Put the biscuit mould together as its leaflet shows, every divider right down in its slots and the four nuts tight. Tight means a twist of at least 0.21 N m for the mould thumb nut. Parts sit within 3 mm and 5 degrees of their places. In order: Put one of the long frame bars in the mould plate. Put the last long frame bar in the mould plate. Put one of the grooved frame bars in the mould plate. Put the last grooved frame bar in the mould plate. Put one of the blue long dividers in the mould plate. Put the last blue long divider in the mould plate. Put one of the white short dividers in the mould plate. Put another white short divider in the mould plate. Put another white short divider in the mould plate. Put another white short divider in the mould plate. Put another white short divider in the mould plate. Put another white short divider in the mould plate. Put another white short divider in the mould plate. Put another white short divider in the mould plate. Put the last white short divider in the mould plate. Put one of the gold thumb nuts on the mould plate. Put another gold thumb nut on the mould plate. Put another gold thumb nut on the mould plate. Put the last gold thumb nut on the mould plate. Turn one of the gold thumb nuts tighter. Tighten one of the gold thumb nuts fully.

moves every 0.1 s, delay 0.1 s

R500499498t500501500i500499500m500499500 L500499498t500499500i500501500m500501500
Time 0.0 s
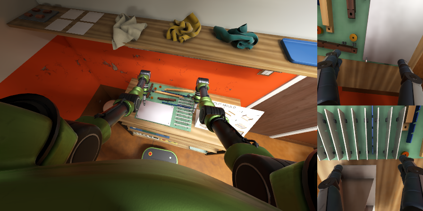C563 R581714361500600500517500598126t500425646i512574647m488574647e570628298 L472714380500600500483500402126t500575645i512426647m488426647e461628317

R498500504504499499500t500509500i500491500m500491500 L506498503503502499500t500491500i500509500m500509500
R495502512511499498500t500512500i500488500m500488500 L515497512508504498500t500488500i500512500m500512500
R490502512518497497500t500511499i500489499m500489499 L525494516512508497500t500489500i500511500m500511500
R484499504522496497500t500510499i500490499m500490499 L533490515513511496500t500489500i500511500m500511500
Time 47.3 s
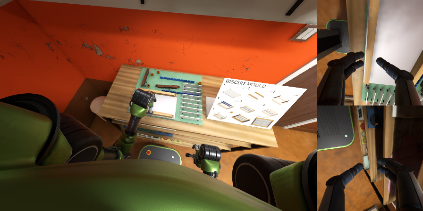C563 R563695260507593537516462591031t500475645i512524647m488524647e547630171 L489658324507600495517504598028t500523645i512478647m488478646e448655251

L502499510501497483500
hold
L501500502
hold
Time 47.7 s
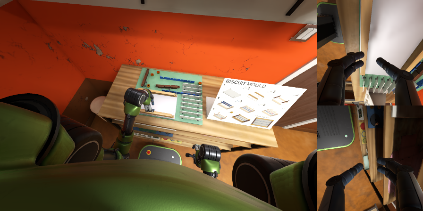C563 R563695260507593537516462591031t500475645i512524647m488524647e547630171 L491658327524597496515500599028t500523645i512478647m488478646e448655248

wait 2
R500499500 L500499500
R500496500e500496500 L500496500e500496500
R500491500e500491500 L500490500e500491500
R500484500e500483500 L500483500e500483499
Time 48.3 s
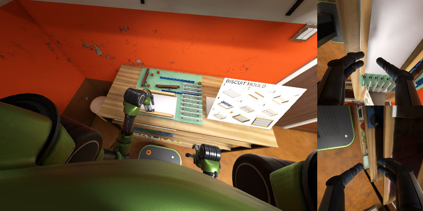C563 R563695260507593537516462591031t500475645i512524647m488524647e547630171 L491658328525597496515500599028t500523645i512478647m488478646e448655248

R500477500e500476500 L500477500e500477499
R500470500e500472500 L500470500e500472501
R500464500e500470499 L500464500e502470504
R500464500e500469499 L500464500e501470503
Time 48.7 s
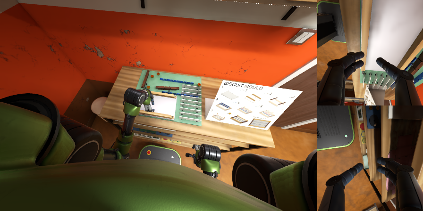C563 R563695260507593537516462591031t500475645i512524647m488524647e547630171 L491657328525597496515500599028t500523645i512478647m488478646e448655248

R500465500e500469499 L500465499e501470502
R500467500e500469499 L500468499e500470501
R500470499e500470500 L500470500e500470499
R500470499e500470500 L500470500e500470499
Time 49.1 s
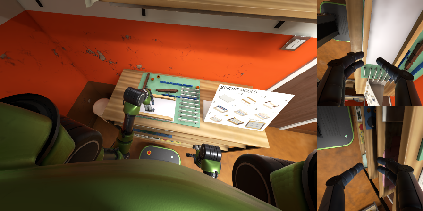C563 R563694261507593537516462591031t500475645i512524647m488524647e547630171 L491656328525597496515500599028t500523645i512478647m488478646e448655249

R500470499e500470500 L500470500e500470499
R500470500e500470500 L500469500e500470500
R500469500e500470500 L500469500e500470500
R500470500e500470500 L500469500e500470500
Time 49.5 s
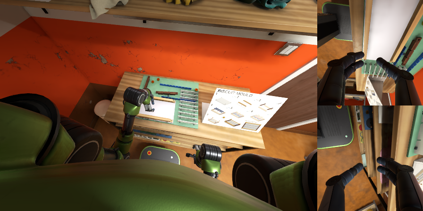C563 R563694260507593537516462591031t500475645i512524647m488524647e547630171 L491656328525597496515500599028t500523645i512478647m488478646e448655249

R500470500e501470500 L499470500e500470499
R500470500e501470500 L499470500e500470499
R500470500e501470500 L500470499e500470499
R500471500e500470500 L500471499e499470498
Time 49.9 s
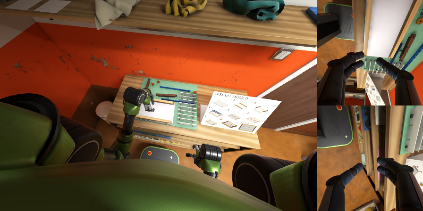C563 R563694260507593537516462591031t500475645i512524647m488524647e547630171 L491656328525597496515500599028t500523645i512478647m488478647e448655249

R500471500e500470500 L500471499e499470499
R500472499e500470500 L500472500e499470498
R499474499e500470500 L500474500e499470497
R499479499e500474500 L500480500e498473495
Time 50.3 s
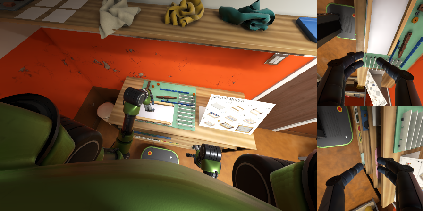C563 R563694260507593537516462591031t500475645i512524647m488524647e547630171 L491656328525597496515500599028t500523645i512478647m488478646e448655249

R500486500e500482500 L500487500e498481496
R500493500
hold
L500498500
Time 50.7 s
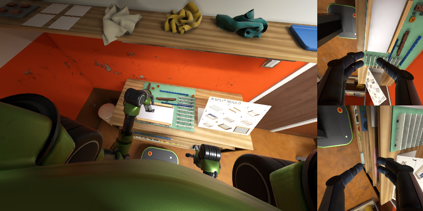C563 R563696260507593537516462591031t500475645i512524647m488524647e547630171 L491658328525597496515500599028t500523645i512478647m488478647e447655248

hold
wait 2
L503506506
L508514515
L516527528500499500500
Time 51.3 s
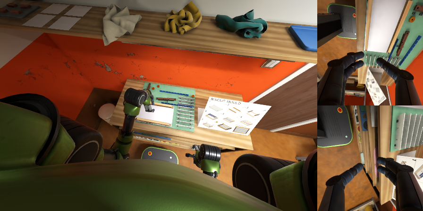C563 R563696260507593537516462591031t500475645i512524647m488524647e547630171 L491658328525597496515500599028t500523645i512478647m488478646e448655248

L523538539
L528546548500498499500
L530551553501497499500
L531553556501497499500
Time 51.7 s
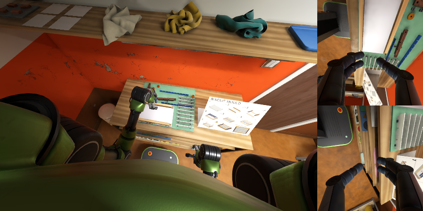C563 R563696260507593537516462591031t500475645i512524647m488524647e547630171 L497668338525597496514501599028t500523645i512478647m488478647e450655254

L532554556501497500500
L532554557501497500500
L532554557501497500500
L532554557
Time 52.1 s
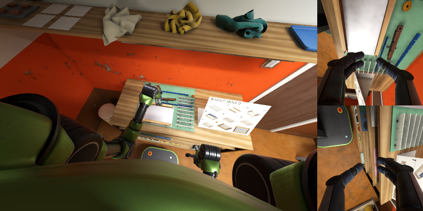C563 R563696260507593537516462591031t500475645i512524647m488524647e547630171 L505682353526597496511501599028t500523645i512478647m488478647e455654264

L532554555501497499500
L530554552
L527552547
L519546534502498500500
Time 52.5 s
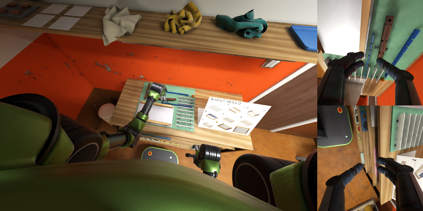C563 R563696260507593537516462591031t500475645i512524647m488524647e547630171 L516701372526596497509501600028t500523645i512478647m488478647e462650279

L512537521
L505524509
hold
hold
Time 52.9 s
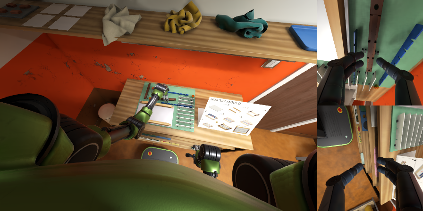C563 R563696260507593537516462591031t500475645i512524647m488524647e547630171 L521714381526597498507500600028t500523645i512478647m488478647e467646288

hold
L500500500
hold
hold
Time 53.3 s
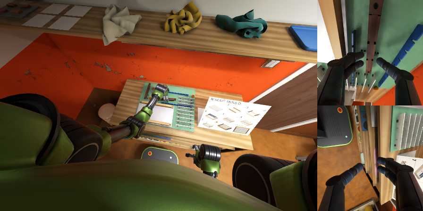C563 R563696260507593537516462591031t500475645i512524647m488524647e547630171 L521715381526597499507500600028t500523645i512478647m488478647e467646289

L499506500
L499512501499499500500
L498518501
L499519501
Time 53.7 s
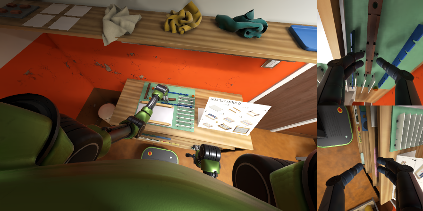C563 R563696260507593537516462591031t500475645i512524647m488524647e547630171 L521717382526597499507500600028t500523645i512478647m488478647e468646289

L499514500500500500500
hold
hold
hold
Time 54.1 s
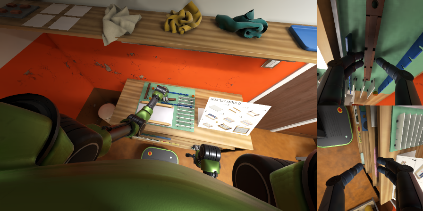C563 R563696260507593537516462591031t500475645i512524647m488524647e547630171 L521722382526597498506501600028t500523645i512478647m488478647e468644291

hold
hold
Lt500496500i500504500m500504500
Li500505500m500505500
Lt500496500i500505500
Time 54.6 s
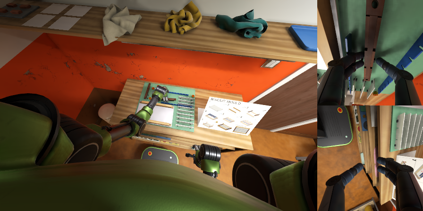C563 R563696260507593537516462591031t500475645i512524647m488524647e547630171 L521722382526597498506500600025t500521645i512480647m488480646e468645291

Lt500495500i500502500m500505500
Li500499500m500499500
Lt500495500i500499500m500499500
Lt500495500
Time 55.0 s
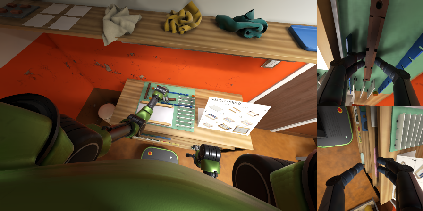C563 R563696260507593537516462591031t500475645i512524647m488524647e547630171 L521722382526597498506500600019t500517646i512481647m488481647e469645291

L500500499t500495500
Lt500491496i500508497m500509497
Lt500484491i500516494m500516494
L500498499t500483491i500517494m500517494
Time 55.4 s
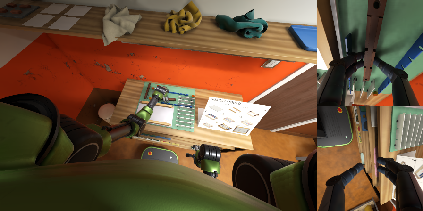C563 R563696260507593537516462591031t500475645i512524647m488524647e547630171 L521722382526597498506500600016t500514645i512481646m488481646e468645291

L499489499
L499477498500499500500
L500461494500495500500
L501452487500488500500
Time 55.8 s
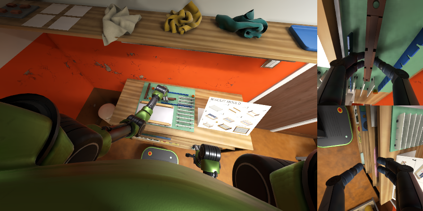C563 R563696260507593537516462591031t500475645i512524647m488524647e547630171 L521719382526597498506500600014t500514644i512483646m488482646e468645290

L502458469498473500500t500481491i500517494m500517494
L504471453497457500500t500479489i500519492m500520492
L505485440497445499500t500476487i500521491m500521491
L505493436498438499500
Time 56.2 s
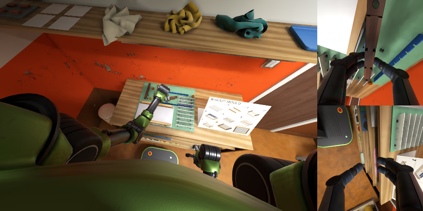C563 R563696260507593537516462591031t500475645i512524647m488524647e547630171 L522707373526597503478503597014t500513644i512483646m488482646e467648282

L505497435498435499500t500477488
L505499435498435498500
L505503437498436498500
L505508441499441499500
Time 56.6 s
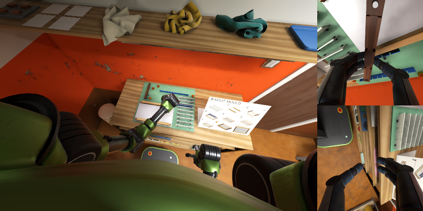C563 R563696260507593537516462591031t500475645i512524647m488524647e547630171 L524706354521596517422506563014t500513644i512483646m488482646e466651272

L503515455499456500500
L501519472499473500500
L500516486
L500511494499495500500t500479490i500520492m500520492
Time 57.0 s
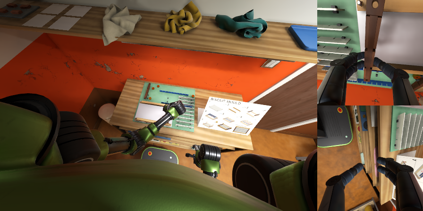C563 R563696260507593537516462591031t500475645i512524647m488524647e547630171 L525710341513596525403507522014t500513644i512483646m488482646e468652269

L500505498t500485493i500515494m500516494
hold
L499501499
Lt500484493
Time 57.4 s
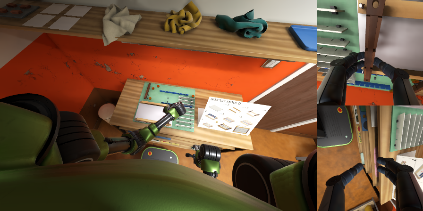C563 R563696260507593537516462591031t500475645i512524647m488524647e547630171 L525712340512596524402508519014t500514644i512483646m488482646e469651269

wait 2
L504500499500499500500
L508500499500499501500
L511500499
L512500498500499502500
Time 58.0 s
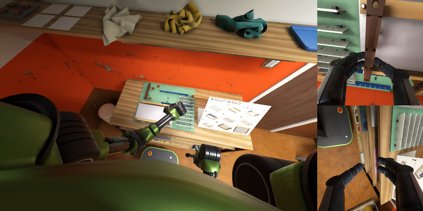C563 R563696260507593537516462591031t500475645i512524647m488524647e547630171 L526713340512596524402507519014t500514644i512483646m488482646e469651269

L510500499
L507501498500499501500
hold
L502501499
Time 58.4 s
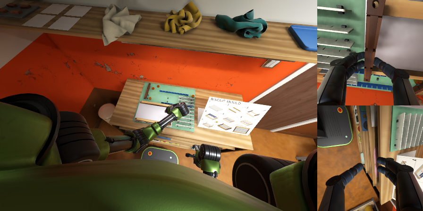C563 R563696260507593537516462591031t500475645i512524647m488524647e547630171 L529713339510596524402506518014t500514644i512483646m488482646e472650271

L500502500
L500504500
L500505500
L500506499
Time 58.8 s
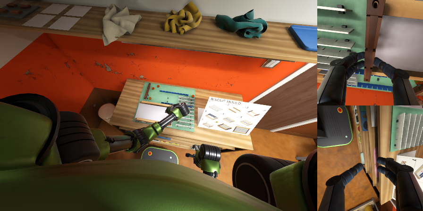C563 R563696260507593537516462591031t500475645i512524647m488524647e547630171 L530714340510596525402506518014t500514644i512483646m488482646e473650271

L499505499
L499503499
hold
hold
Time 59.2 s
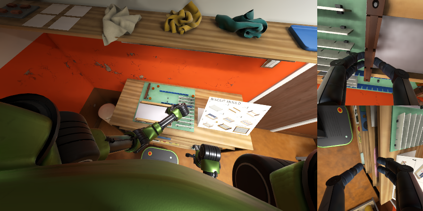C563 R563696260507593537516462591031t500475645i512524647m488524647e547630171 L530715339510596524402506518014t500514644i512483646m488482646e473650271

hold
L499501500
L499502500
L500504500
L500504500
L499503500
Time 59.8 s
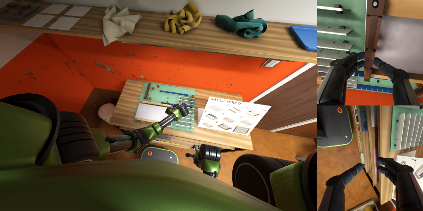C563 R563696260507593537516462591031t500475645i512524647m488524647e547630171 L530716340510596524402506518014t500514644i512483646m488482646e473650271

L498502501
hold
L499501500i500517493m500517493
L500501499t500481491i500519492m500519492
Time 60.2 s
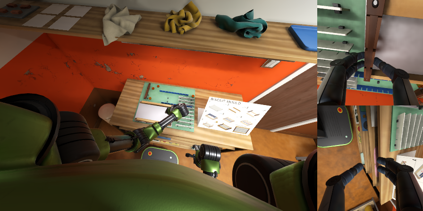C563 R563696260507593537516462591031t500475645i512524647m488524647e547630171 L530717340510596524402506518014t500514644i512483646m488482646e473650272

L501502498t500479490i500521491m500521491
Lt500477489i500521491m500522491
L500502499
L499502499
L499503499
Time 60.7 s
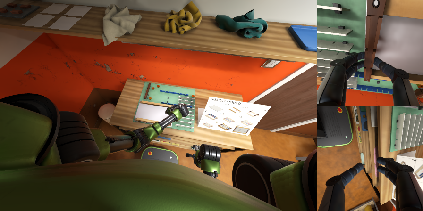C563 R563696260507593537516462591031t500475645i512524647m488524647e547630171 L530717340510596525402506518014t500514644i512483646m488483646e474650271

hold
L499504499
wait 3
L499502499
L499500499
L499499499
L499500499
L499501499
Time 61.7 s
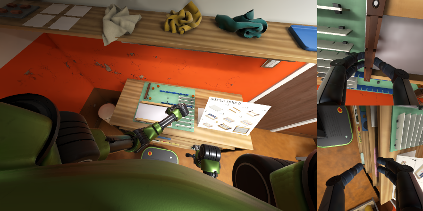C563 R563696260507593537516462591031t500475645i512524647m488524647e547630171 L530717340510596525402506518014t500514644i512483646m488483646e473650271

L498501498t500482492i500518493m500518493
Lt500485494i500515494m500516494
hold
hold
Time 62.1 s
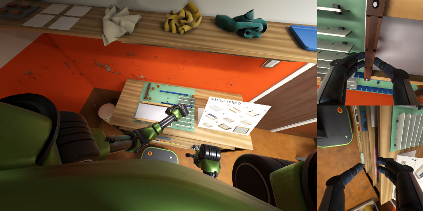C563 R563696260507593537516462591031t500475645i512524647m488524647e547630171 L530717339510596524402506518014t500514644i512483646m488483646e473650271

L500500500
L501500501
hold
L502500501
L501500501
hold
